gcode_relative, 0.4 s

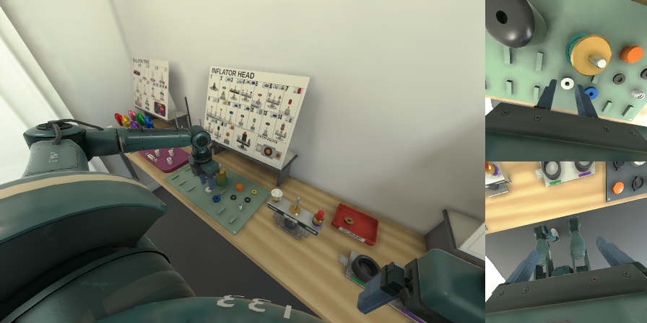R 243 -99 215, 0 0 -100, 0 -100 0, 110. L 377 443 35, 0 0 -100, 0 -100 0, 37. Base. Camera 98 53 489, 63 49 -60, 61 -79 0

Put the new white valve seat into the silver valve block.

T2 G91 G1 X-1.2 Y-2.2 Z-16.2
